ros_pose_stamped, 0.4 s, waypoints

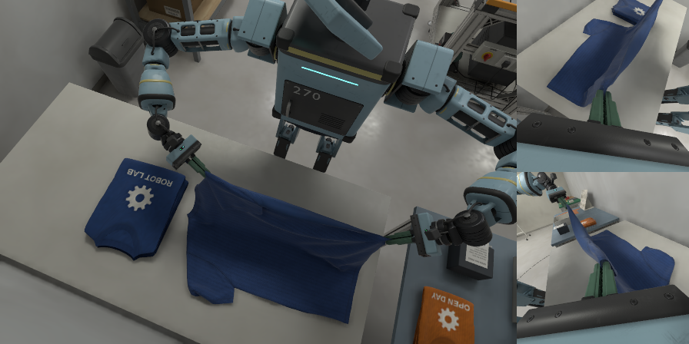R 436 -269 250, 30 89 -34, 95 -32 0, 3. L 434 337 272, 26 -67 -70, -93 -37 0, 2. Base. Camera 774 13 1159, -41 -12 -91, -37 93 4
right_pose: {position: {x: 0.4363, y: -0.2691, z: 0.2497}, orientation: {x: -0.664, y: -0.478, z: -0.466, w: 0.337}}
right_gripper: {position: 0.0028}
left_pose: {position: {x: 0.4340, y: 0.3368, z: 0.2716}, orientation: {x: 0.761, y: -0.519, z: 0.322, w: 0.218}}
left_gripper: {position: 0.0024}
base: {forward: 0.0000, left: 0.0000, turn_left: 0.000}

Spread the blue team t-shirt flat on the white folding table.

right_pose: {position: {x: 0.3710, y: -0.2691, z: 0.1924}, orientation: {x: -0.654, y: -0.519, z: -0.433, w: 0.340}}
right_gripper: {position: 0.0055}
left_pose: {position: {x: 0.3635, y: 0.3370, z: 0.2070}, orientation: {x: 0.742, y: -0.565, z: 0.288, w: 0.219}}
left_gripper: {position: 0.0000}
base: {forward: 0.0007, left: 0.0000, turn_left: 0.000}
